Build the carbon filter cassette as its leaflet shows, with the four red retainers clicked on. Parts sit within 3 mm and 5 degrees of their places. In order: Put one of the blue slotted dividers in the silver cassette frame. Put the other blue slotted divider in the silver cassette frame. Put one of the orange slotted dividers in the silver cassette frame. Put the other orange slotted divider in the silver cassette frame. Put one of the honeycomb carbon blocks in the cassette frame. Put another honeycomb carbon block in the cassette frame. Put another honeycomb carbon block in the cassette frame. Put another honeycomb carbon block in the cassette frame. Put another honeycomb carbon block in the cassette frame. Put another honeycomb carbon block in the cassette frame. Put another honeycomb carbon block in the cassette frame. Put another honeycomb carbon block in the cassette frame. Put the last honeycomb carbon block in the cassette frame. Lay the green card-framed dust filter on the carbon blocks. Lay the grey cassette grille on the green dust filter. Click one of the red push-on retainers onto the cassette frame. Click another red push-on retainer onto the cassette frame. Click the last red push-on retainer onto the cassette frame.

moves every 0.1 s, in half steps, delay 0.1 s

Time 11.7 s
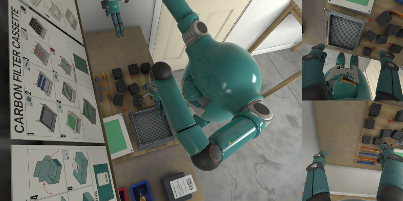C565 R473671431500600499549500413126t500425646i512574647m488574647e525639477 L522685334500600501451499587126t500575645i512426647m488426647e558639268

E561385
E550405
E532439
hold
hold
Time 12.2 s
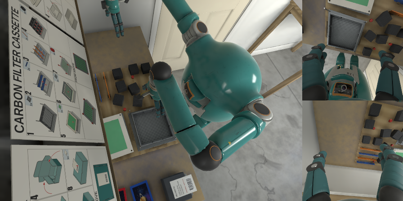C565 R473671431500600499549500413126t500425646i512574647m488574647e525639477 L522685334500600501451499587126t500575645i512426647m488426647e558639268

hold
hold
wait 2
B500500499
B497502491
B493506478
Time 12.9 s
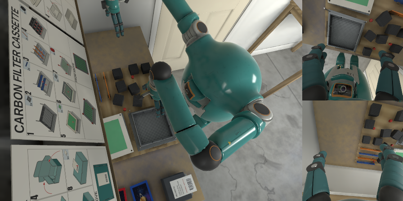C565 R473671432500600499548499412126t500425646i512574647m488574647e525639477 L522685334500600501451499587126t500575645i512426647m488426647e558639269

B490508469
B492507473
B496503487
hold
hold
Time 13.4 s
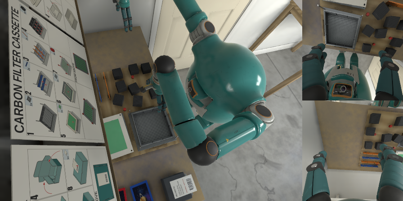C565 R484671441499600499541500409126t500425646i512574647m488574647e539639482 L525685340500600501458499591126t500575645i512426647m488426647e555639272

hold
hold
hold
hold
Rt500501500i500499500m500499500 L500500498t500499500i500501500m500501500
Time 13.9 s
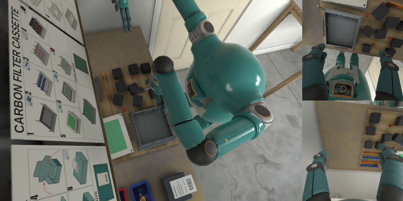C565 R483671441500600499542500409126t500425646i512574647m488574647e538639482 L524685340500600501458499591126t500575645i512426647m488426647e555639272

R502500500t500509500i500491500m500491500 L508500481502500500500t500491500i500509500m500509500
R504498501t500512500i500488500m500488500 L519502459503502503500t500488500i500512500m500512500
R506498501t500511499i500489499m500489499 L530504435507504504500t500489500i500511500m500511500
R508500502t500508499i500490499m500490499 L539504416509504504500t500492500i500511500m500511500
R508500502t500506500i500489500m500489500 L543504405509504504500t500493500i500511500m500511500
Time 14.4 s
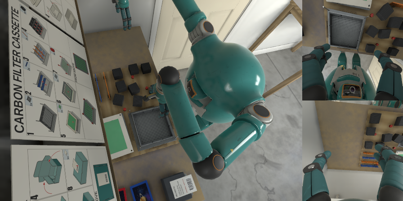C565 R483671441500600499542499409105t500438645i512560647m488560647e539639483 L529686330498600505460495591106t500562646i512439647m488439647e560641263

R508500502t500506500i500488500m500488500 L546504401511506506500t500494500i500511500m500511500
R510500502t500506500i500488500m500488500 L546504399511506506500t500494500i500511500m500511500
R510498502t500507500i500488500m500488500e501508504 L546504399509504504500t500494500i500511500m500511500
R508498502t500508500i500488500m500488500 L546504401509504504500t500493500i500504500m500504500e621512434
R507500504t500509500i500488500m500488500 L546504401509506504500t500492500i500504500m500504500e631508444
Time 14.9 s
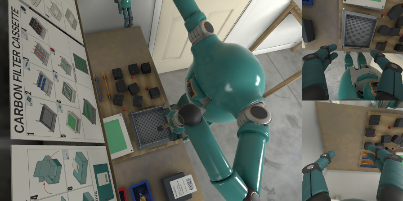C565 R486671442500600499542499409078t500448646i512543647m488543647e540640484 L541687303492599515465483592080t500553646i512456647m488456647e586647238

R509502504t500509500i500488500m500488500 L546504401509506504500t500491500e634504459
R507500504t500509500i500488500m500488500 L546506399511504504500t500495499i500507499m500507499e636494476
R508500502t500509500i500488500m500488500 L546506401511504504500t500500499i500501500m500501500
R508500502t500511500i500495500m500495500 L545504405509506504500t500498500
R508500502t500512500i500495500m500495500 L539502414509506504500t500498500i500498500m500498500
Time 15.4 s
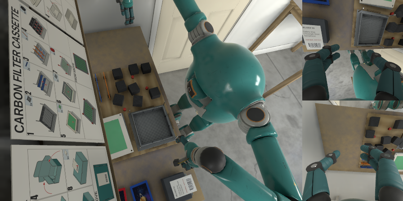C565 R488671443500600499542499409047t500461646i512525647m488525647e541641485 L553688276488596526470472591068t500545645i512460647m488460647e623647228

R505500503t500512500i500496500m500496500 L532502429507504504500
Rt500505500i500499500m500499500 L523502450503502503500
R502500500t500508498i500492498m500492498 L515500468502502502500
Rt500504500i500499500m500499500 L507500485
Rt500508498i500495499m500495499
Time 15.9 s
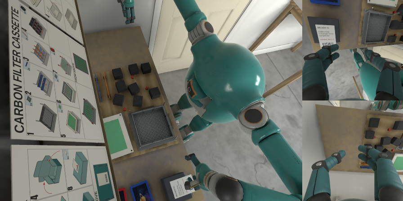C565 R489671443500600499542499409027t500475645i512519646m488519646e542641486 L560688261485594530474467590067t500543645i512458647m488458647e642642232

Rt500517494i500488496m500488496
Rt500500501i500502501m500502501 L498500500
hold
hold
R500502500
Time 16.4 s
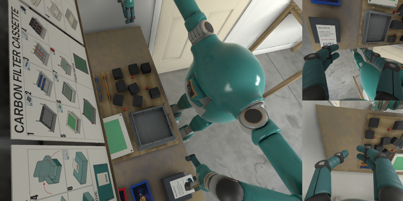C565 R489671443500600499542499409022t500480645i512519646m488519646e542642486 L560688261485594530474467591067t500543645i512458647m488458647e643642232

R500504500500498500500t500499500
R500504498
R501506496500496500500
R499508496498496500500e496510501
R499508496498494500500e496512501
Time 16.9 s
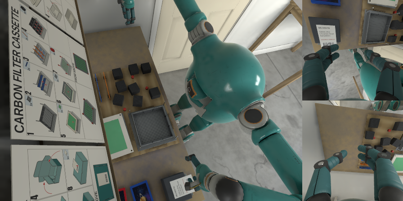C565 R489672442500600499544499410025t500478646i512521647m488521647e542642486 L560688261485594530474467591067t500543645i512458647m488458647e642642232

R499508494498494502500e498510502
R501512494500494500500e498508502
R502512492500492500500e498508502
R500514490498490500500e496510501
R500516490498490500500e496512501 L500502500
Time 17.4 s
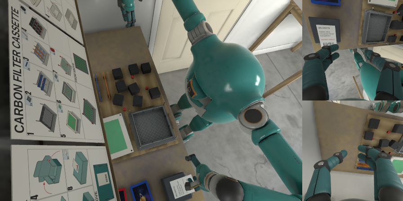C565 R489675441500600498549498413025t500478646i512521647m488521647e541644486 L560688261485594530474467591067t500543645i512458647m488458647e643642232

R501516488498488502500e496512501
R501518486498488502500e494512501
R499518484496488499500e494512501
R500520482496486499500e490512498
R500520480496486499500e488516497
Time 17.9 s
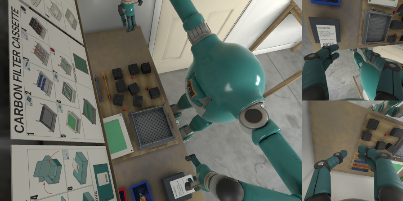C565 R489680436501600495559496419025t500478646i512521647m488521647e540647486 L560688261485594530474467591067t500543645i512458647m488458647e643641232

R501518478496484501500e488516497
R501520476498484502500e488514497
R502520474498482502500e487512495
R502520470496482499500e485514495
R503522468496480499500e481516492
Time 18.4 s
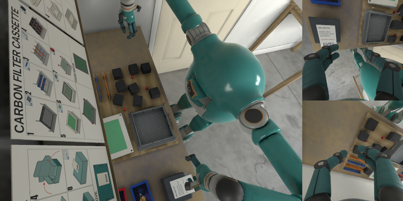C565 R490686429501600492571494430025t500478646i512521647m488521647e537651486 L560688261485594530474467591067t500543645i512458647m488458647e643641232

R501518467496480501500e481516492
R503518466496480501500e483512492
R504516464496478499500e480510490
R506518462498476500500e480508490
R506516460498476502500e478508487
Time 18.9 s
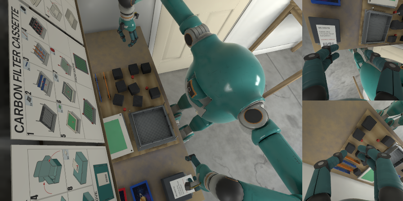C565 R491691420503599490584492446025t500478646i512521647m488521647e532654483 L560688261485594530474467591067t500543645i512458647m488458647e643642232

R506514460498478502500e478508487
R508514463498478502500e479504485
R508510463498476502500
R510508463498476502500e479498483
R512510464500476500500e477500483
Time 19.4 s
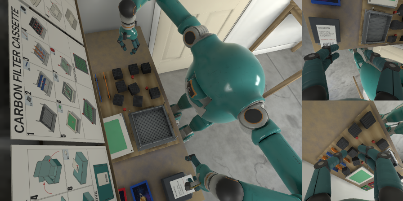C565 R493695409504599489594493466025t500478646i512521647m488521647e526655479 L560688261485594530474467591067t500543645i512458647m488458647e643642232

R512508464500476502500e479492481
R513506466500478502500e481490482
R515504468500478502500e483492484
R515504470502478502500e485486483
R512504474502480502500e485486484
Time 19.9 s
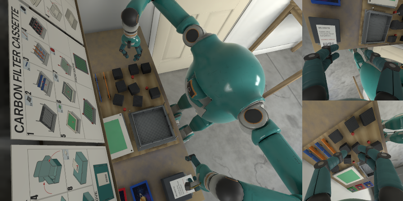C565 R497696399504599490599495488025t500478646i512521647m488521647e520654474 L560688261485594530474467591067t500543645i512458647m488458647e643642232

R513504476502480502500e485486484
R515504479502480502500e487486485
R514500481502482502500e491482486 Le500500502
R514500483502484502500e491484484
R513500486504484501500e493484486
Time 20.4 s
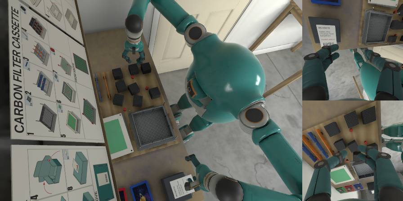C565 R501697393503600493600497506025t500478646i512521647m488521647e517650470 L560689261485594530474467591067t500543645i512458647m488458647e643641232

R511498488503484503500e495480487
R510502490503486503500e496482489
R510502490502488500500e496488491
R510500492502488500500e496486489
R510500494503490503500e498484491
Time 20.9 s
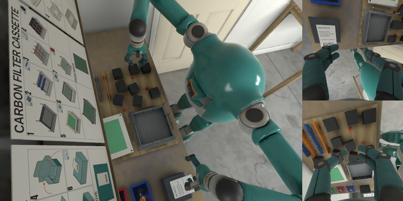C565 R504697390502600497598498520025t500478646i512521647m488521647e515645466 L560689261485594530474467591067t500543645i512458647m488458647e643641232

R507498495502492502500e500484492
R507500495502492500500
R505498497502492500500e499492496
R504500499502494500500e501490496
R504500499502496502500e501490496
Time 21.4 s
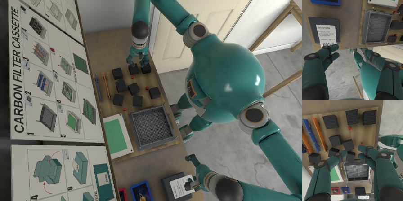C565 R505697389501600500596499527025t500478646i512521647m488521647e514642464 L560689261485594530474467591067t500543645i512458647m488458647e643641232

hold
R502500498500498500500
hold
hold
hold
R500502500 L500502500502500498500
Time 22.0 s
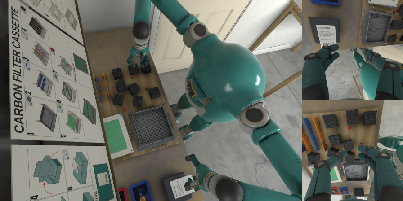C565 R506697389500600500596500529025t500478646i512521647m488521647e514641464 L560688261485594530474467591067t500543645i512458647m488458647e643641232

R498518500500500498500e488530497 L498518500e495522495
R498538500e478564495 L498538500501500496500e493538494
R498550500502500498500e474584496 L498552500e494542499
R500548500e478584497 L498548500e503534505
R502544500e482576498 L502544500500500502500e508524510
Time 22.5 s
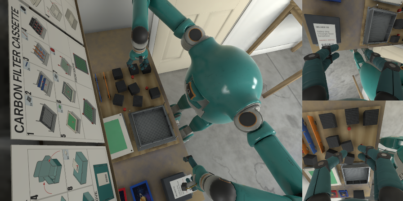C565 R506705389502600501596498529025t500478646i512521647m488521647e510653463 L560696261488594532473466590067t500543645i512458647m488458647e641647231

R502540500e484572497 L503538503e509514514
R500530500500500502500e485568495 L502528502500500502500e508504520
R500516500e485556493 L500512502e508500520
R500502500500500502500e491530494 L500500500500500502500e506496511
Re497508497
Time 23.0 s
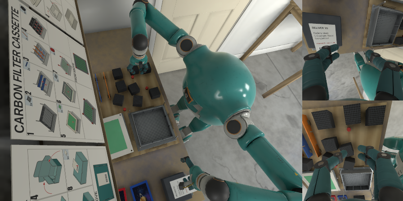C565 R506714389500600500596500529025t500478646i512521647m488521647e506671462 L560705261486594531473466590067t500543645i512458647m488458647e643651235

hold
hold
hold
E507509
E526532
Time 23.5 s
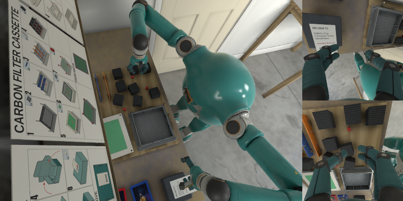C565 R506714389500600500596500529025t500478645i512521647m488521647e506672462 L560705261485594531473466590067t500543645i512458647m488458647e643651236

E548559
E562575
E557569
hold
hold
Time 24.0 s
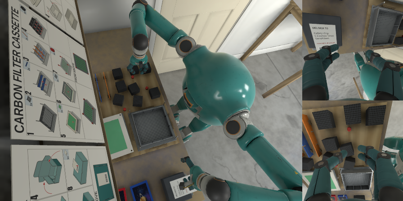C565 R506714389500600500596500529025t500478646i512521647m488521647e506672462 L560705261485594531473466590067t500543645i512458647m488458647e643651236

hold
hold
hold
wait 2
R481506497499500502500
R459512491498500504500
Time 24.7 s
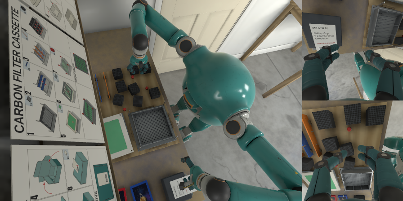C565 R506714389500600500596500529025t500478646i512521647m488521647e506672462 L560705261485594531473466590067t500543645i512458647m488458647e643651235

R432520486499500506500
R414526483497498510500
R404530480496498511500
R402530479496498511500
R400528479496500511500
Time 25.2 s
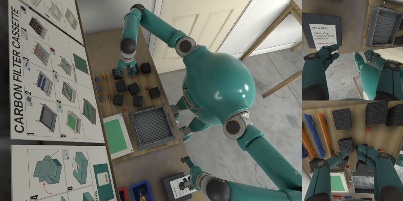C565 R487719385494600498595506530026t500478645i512521647m488521647e502678458 L560705261485594531473466590067t500543645i512458647m488458647e643651235

R398530479497500514500
R398530479497498514500
R402532479495498513500
R417536482495500513500
R434540487497500514500
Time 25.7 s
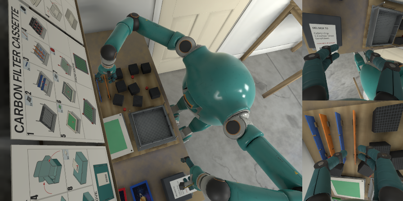C565 R460728379485599494594517530026t500478645i512521647m488521647e497686450 L560705261485594531473466590067t500543645i512458647m488458647e643651235

R459532491499500506500
R480520496501500498500
R492510498
hold
hold
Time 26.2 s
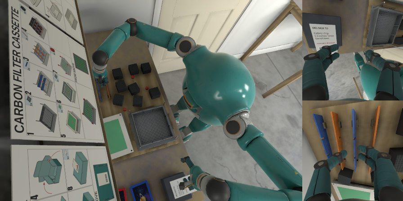C565 R450735376481598493593520530026t500478645i512521647m488521647e495690446 L560705261485594531473466590067t500543645i512458647m488458647e643651235

hold
hold
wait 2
R500506500502500496500t500505500i500494500m500494500
R500510500502500492500
R498514499503500486500t500505500i500494500m500494500
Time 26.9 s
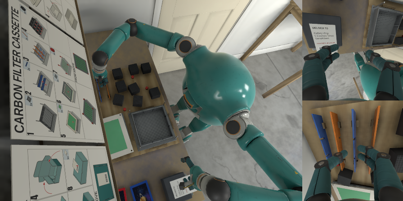C565 R450736376483598494594518530021t500480646i512518647m488518647e495691446 L560705261485594531473466590067t500543645i512458647m488458647e643651235

R497518501505500482500t500505500i500494500m500494500
R497520501506500481500t500505500i500494500m500494500
R497518501505500482500t500505500i500494500m500494500
R497512501504500489500t500505500i500494500m500494500
R497508501503500495500t500505500i500494500m500494500
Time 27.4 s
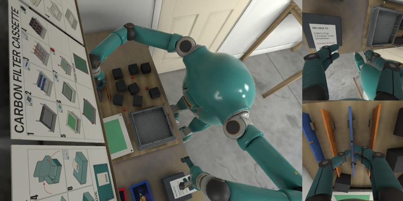C565 R450741377499600498595502531005t500488645i512510647m488510647e493693440 L560705261486594531473466590067t500543645i512458647m488458647e643651235

R500504500502500496500t500505500
Rt500503498i500497498m500497498
R500502500t500507496i500494496m500494496
R500500500499500502500t500511494i500491495m500491495
R500492500499500506500i500492496m500492496
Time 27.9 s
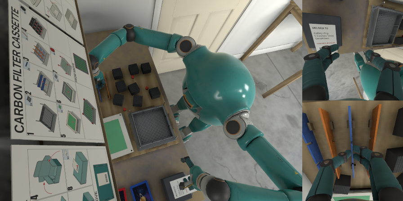C565 R450741377501600499595499531000t500490645i512507647m488507647e492693438 L560705261486594531473466590067t500543645i512458647m488458647e643651235

R502482501496500511500
R502482501494500519500
R502482501492500527500
R504462502490500531500
R507438499492500527500
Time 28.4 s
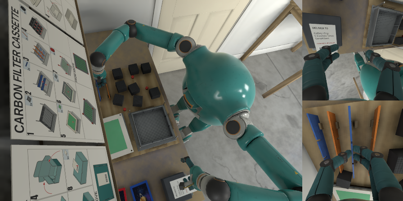C565 R450737377484598494594517530000t500490645i512507646m488507646e494691444 L560705261485594531473466590067t500543645i512458647m488458647e643651235

R519426490495500513500 L502500501
R534430475498500499500e490468481
R552454458504500489500
R569482444505500482500
R577498437506500481500e478488445
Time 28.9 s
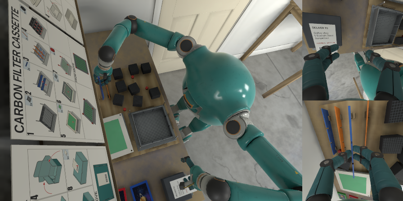C565 R459721370479598492593522530000t500491645i512507646m488507646e494685445 L560705261485594531473466590067t500543645i512458647m488458647e643650236

R577500437506500481500e480472444
R579498438503500490500e485476453
R581500439500500500500e486490454
R581500439497500505500e488486450
R579500438495500509500e490478447
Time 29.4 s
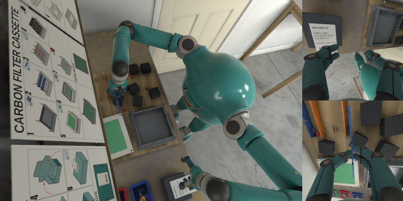C565 R481721354487599496594513530000t500491645i512507646m488507646e489681431 L560705261486594531473466590067t500543645i512458647m488458647e643651236

R580500437497500510500e490484435
R582500438497500510500e492480427
R579500438495500509500e497474421
R581500439495500509500e502472417
R581498439498500508500e509462409
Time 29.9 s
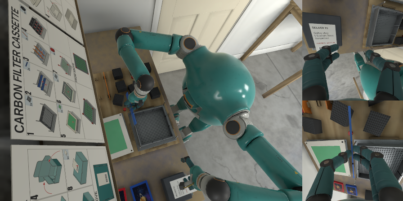C565 R503721337478597492593523530000t500491645i512507646m488507646e487675412 L560705261486594531473466590067t500543645i512458647m488458647e643651236

R579500438497498510500e516462404
R579504438497498510500
R574510443496500507500e528478406
R552532460497500505500e522486435
R527550480e509508466
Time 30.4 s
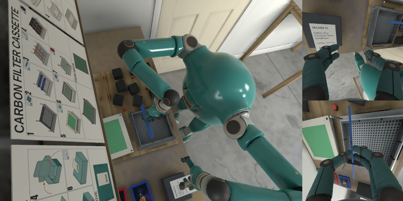C565 R524722321470595490590532529000t500491645i512507646m488507646e492667386 L560705261485594531473466590067t500543645i512458647m488458647e643650235

R509550496e500524487
R500530500
R500516500
hold
hold
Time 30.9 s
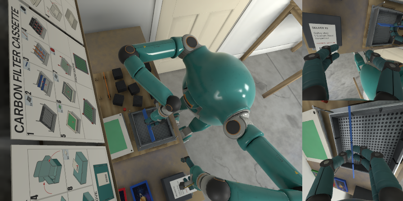C565 R527731320470595490590532529000t500491645i512507646m488507646e493670381 L560705261485594531473466590067t500543645i512458647m488458647e643650236

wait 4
R500502500499500502500
R502504501499500506500
R504506500498500508500
R503506499498500508500
R501506498
